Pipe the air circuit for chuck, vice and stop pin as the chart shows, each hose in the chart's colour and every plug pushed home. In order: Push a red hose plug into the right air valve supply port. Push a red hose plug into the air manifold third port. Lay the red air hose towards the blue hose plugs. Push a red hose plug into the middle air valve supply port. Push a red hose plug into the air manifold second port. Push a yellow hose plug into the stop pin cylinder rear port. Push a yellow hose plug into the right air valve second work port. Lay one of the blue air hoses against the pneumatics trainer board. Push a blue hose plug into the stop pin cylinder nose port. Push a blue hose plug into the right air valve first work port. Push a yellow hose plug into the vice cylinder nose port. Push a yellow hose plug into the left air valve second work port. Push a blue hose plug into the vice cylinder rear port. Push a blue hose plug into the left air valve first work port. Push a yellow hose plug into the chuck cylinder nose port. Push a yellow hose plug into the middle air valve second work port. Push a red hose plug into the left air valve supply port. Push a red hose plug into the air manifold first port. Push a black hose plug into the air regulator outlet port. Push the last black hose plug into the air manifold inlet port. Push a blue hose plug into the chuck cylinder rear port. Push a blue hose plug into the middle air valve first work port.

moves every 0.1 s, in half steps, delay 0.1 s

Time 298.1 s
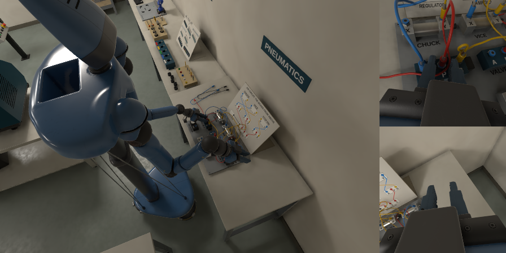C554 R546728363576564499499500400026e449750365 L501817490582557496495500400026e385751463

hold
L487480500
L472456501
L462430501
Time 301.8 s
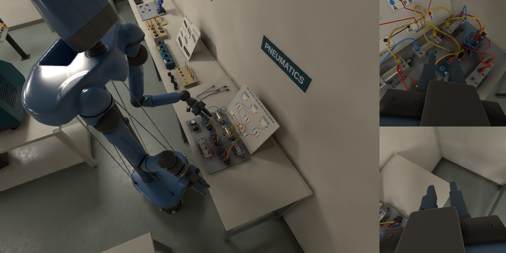C554 R494728326566564462450500413026e410750375 L506785472567563461446504416026e389749487

L527506587543508529500
L528506582544508530500
L523504575543508532500
L516504574543508532500
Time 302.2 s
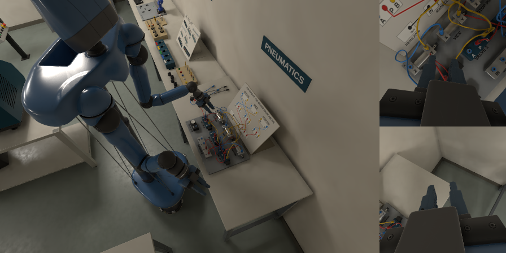C554 R495729326566564462450500413026e410750375 L512786490549585480438518423026e408752489

L509504572543508534500
L503504571543508534500
L495504571541506536500
L486504570540506537500
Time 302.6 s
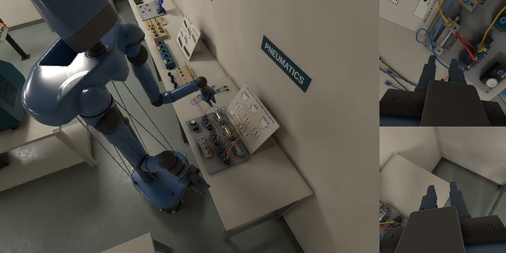C554 R495729326566564462450500413026e410750375 L513788506525597506428523434026e424751491

L479504571540506537500
L472504569540506537500
L462502567538506538500
L454502563538504538500
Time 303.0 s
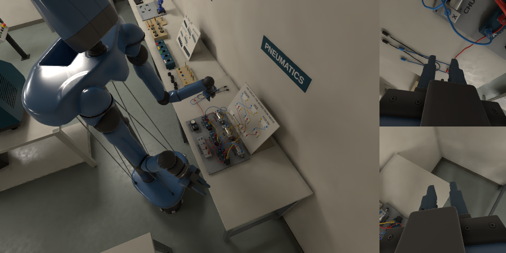C554 R495729326566564462450500413026e410750375 L508789521498594534419519444026e432750492

L446506562538502538500
L440512562538504538500
L433528560535502538500
L430548557533502535500
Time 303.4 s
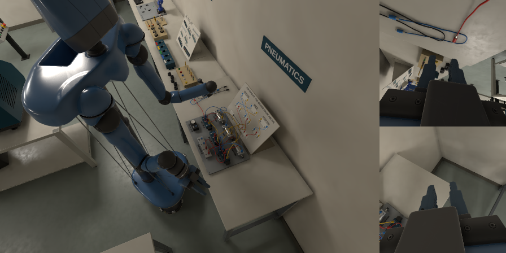C554 R495729326566564462450500413026e410750375 L495791535474577558414508450026e431750492

L441570548526502528500
L455586536518502518500
L470590526512500511500
L482584516507500505500
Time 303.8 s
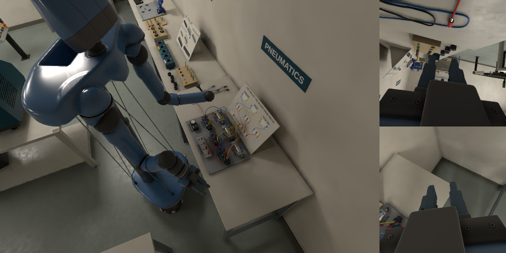C554 R495728326566564462450500413026e410750375 L483808545461560570413500451026e431750493

L491564508
L497540505500502500500
L497520503
hold
